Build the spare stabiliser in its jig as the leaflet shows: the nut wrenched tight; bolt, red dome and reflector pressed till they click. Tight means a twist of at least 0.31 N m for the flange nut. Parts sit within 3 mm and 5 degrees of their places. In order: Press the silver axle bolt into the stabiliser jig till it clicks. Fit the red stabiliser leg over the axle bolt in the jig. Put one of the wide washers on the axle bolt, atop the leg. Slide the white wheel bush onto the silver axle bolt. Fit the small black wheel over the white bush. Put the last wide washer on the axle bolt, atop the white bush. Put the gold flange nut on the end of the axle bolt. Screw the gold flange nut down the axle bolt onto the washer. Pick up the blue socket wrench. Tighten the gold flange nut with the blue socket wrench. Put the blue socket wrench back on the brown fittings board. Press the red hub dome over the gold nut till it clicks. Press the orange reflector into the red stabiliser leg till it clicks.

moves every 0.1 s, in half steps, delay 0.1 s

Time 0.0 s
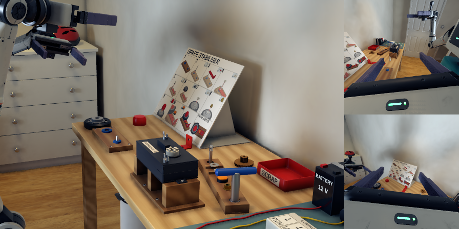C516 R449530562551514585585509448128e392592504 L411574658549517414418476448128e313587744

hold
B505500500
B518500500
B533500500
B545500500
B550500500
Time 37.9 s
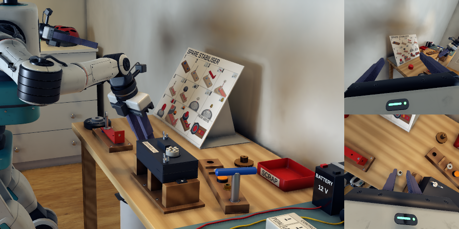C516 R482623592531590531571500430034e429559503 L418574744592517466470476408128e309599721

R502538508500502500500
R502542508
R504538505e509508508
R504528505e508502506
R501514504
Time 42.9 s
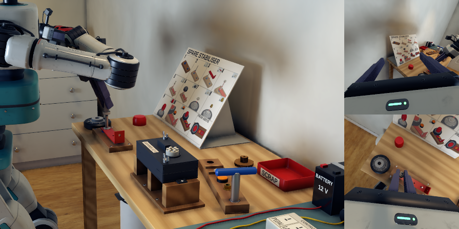C516 R446615659529590532571503429015e465568573 L418574744592517466470476408128e309599721

R503512497
R501514497
R501514497
hold
hold
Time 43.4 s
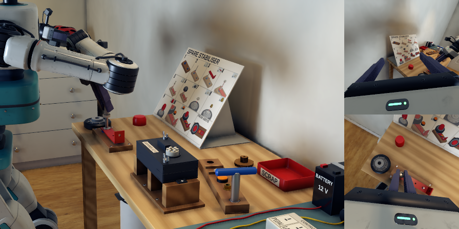C516 R446617659528590534571505430015e465569572 L418574744592517466470476408128e309599721

R503502497
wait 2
R502508499495500497500
R500518500494500494500
R498528501
R498536501497500499500
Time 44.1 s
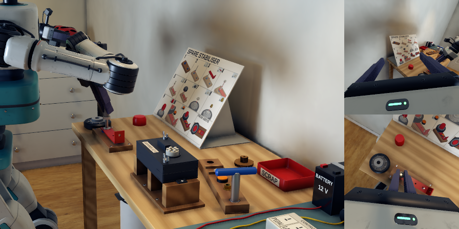C516 R446619659530590532571502430015e464570574 L418574744592517466470476408128e309599721

R500534500
R500528500500500500512
R500516500
hold
hold
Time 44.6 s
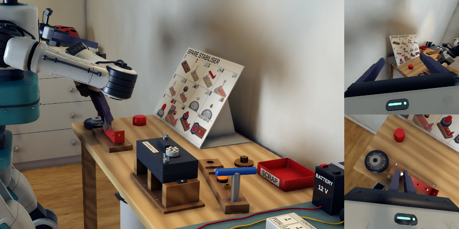C516 R446627659530590531571500429015e463574574 L418574744592517466470476408128e309599721

hold
hold
R500484500
R500464500
R500442500
R497428505500498500532
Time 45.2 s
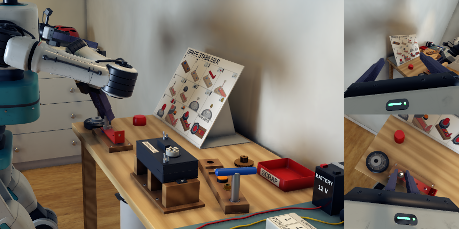C516 R446623659530590531571500429027e464572574 L418574744592517466470476408128e309599721

R486438528502484499500
R472460555501466497500
R459492580503452497500
R452522593504444499500
R458542579504450499500
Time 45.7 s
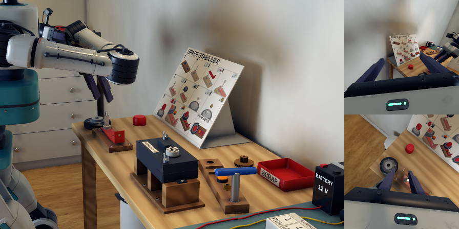C516 R440611670523589539585500448058e464565582 L418574744592517466470476408128e309599721

R468550558506464498500
R481546533504480499500
R492536513502492499500
R499520503
hold
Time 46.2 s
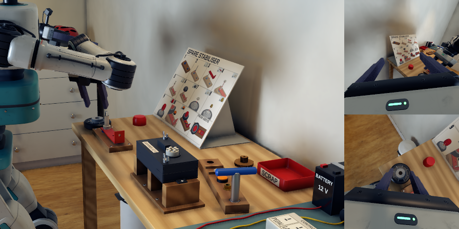C516 R433622684512588546597500474059e462571588 L418574744592517466470476408128e309599721

R500502500
hold
hold
hold
R500512500
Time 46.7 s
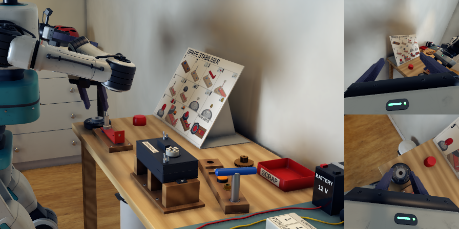C516 R433623684512588546597500474059e462571588 L418574744592517466470476408128e309599721

R499524504
R500532506
R502534508e496510501
R502532506
R502526506
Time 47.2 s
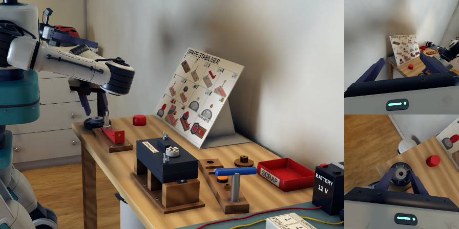C516 R433631685512588546597500474059e460575588 L418574744592517466470476408128e309598721

R501514504
hold
hold
R500500500500500500460
R500500500500500500460
R500500500500500500460
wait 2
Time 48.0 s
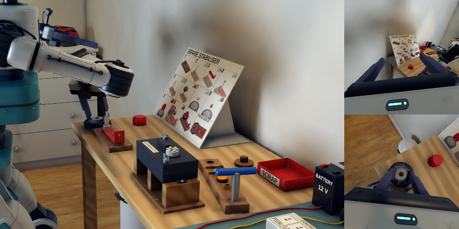C516 R433633686512588546597500474042e460576588 L418574744592517466470476408128e309599721

R500500500500500500460
R500500500500500500490
R500500500500500500490
R500500500500500500490
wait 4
R500482500
R501460497
R505442488
R512432473
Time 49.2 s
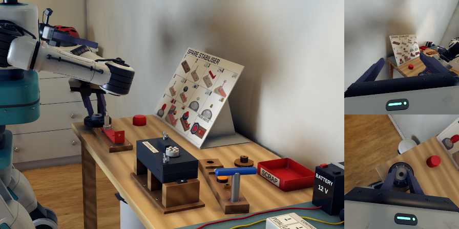C516 R433627685512588546597500474041e461572588 L418574744592517466470476408128e309599721

R522424451
R531420431
R536418421
R538426421
R533458433498500501500
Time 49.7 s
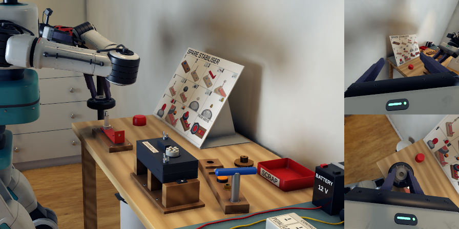C516 R440608671512588546597500474041e466563574 L418574744592517466470476408128e309599721

R525496448
R514522470
R505532490
R500522500
hold
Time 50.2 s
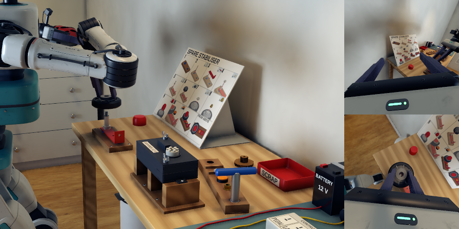C516 R445606659512588546597500475041e465563561 L418574744592517466470476408128e309599721

hold
hold
R499514498
R499528498
R500528500502500499500
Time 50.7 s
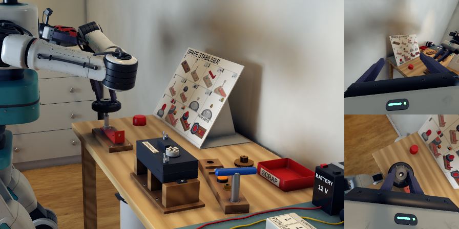C516 R445611659512588546597500474041e465565560 L418574744592517466470476408128e309599721

R500522500
R500518500
R500514500
hold
hold
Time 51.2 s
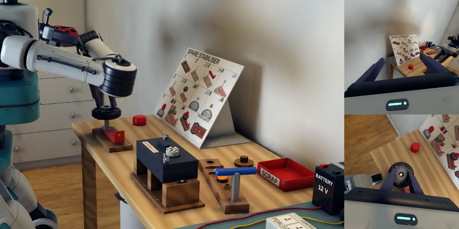C516 R445615659512588546597500474041e464568559 L418574744592517466470476408128e309599721

hold
R500510500
R500520500
R500524500e498508494
R499526498e498506494
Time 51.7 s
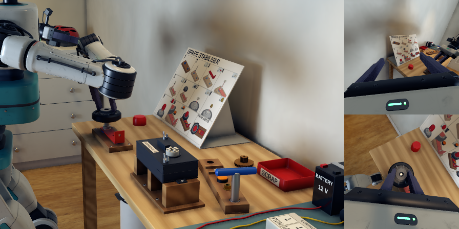C516 R445619659512588546597500475041e464570559 L418574744592517466470476408128e309599721

R500524500
R500520500
R500510500
hold
hold
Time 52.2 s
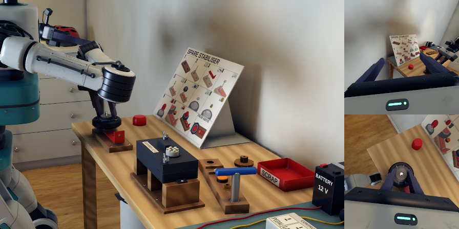C516 R445623659512588546597500474041e463571558 L418574744592517466470476408128e309599721

R500500500500500500512
hold
hold
hold
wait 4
R500482500
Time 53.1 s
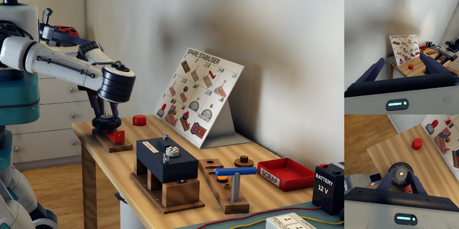C516 R445623659512588546597500474053e463571558 L418574744592517466470476408128e309599721

R504464494500500500491
R523456474500504500500
R545458452500508500500
R566474431500510500500
R578494416500514500500
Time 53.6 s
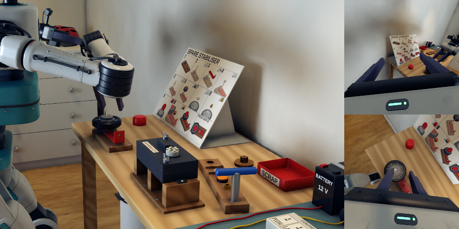C516 R452613651514588546596500471046e463566551 L418574744592517466470476408128e309599721

R583502410500514500500
R583502410500514500500
R585502412500514500500
R585504410500514500500e451480425
R583502410500516500500
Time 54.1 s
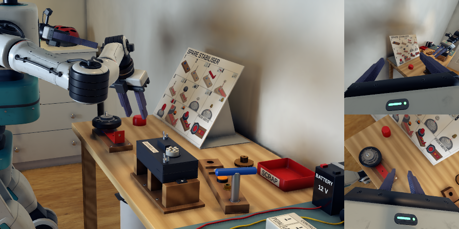C516 R477614623520588544590501457044e449562520 L418574744592517466470476408128e309599721

R583500410499516498500
R583502410499514498500
R585502410500514500500
R585502412502516499500
R583502410501516497500
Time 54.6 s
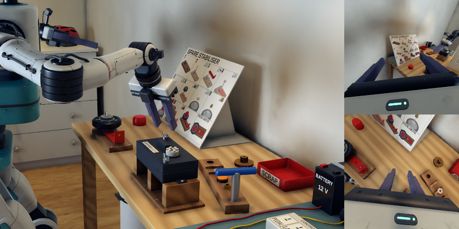C516 R500614598527587541583501444044e438559509 L418574744592517466470476408128e309598721

R583502410499514498500
R583502410499514498500
R583502410500514500500
R583504410500516500500
R572514422499514498500e511496507
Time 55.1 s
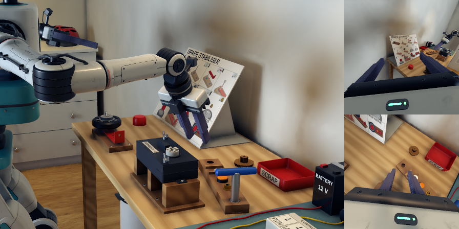C516 R523615572532587538575501433044e437559508 L418574744592517466470476408128e309598721

R558526439499510498500e511500509
R536532463499506498500
R512536486
R501522497
hold
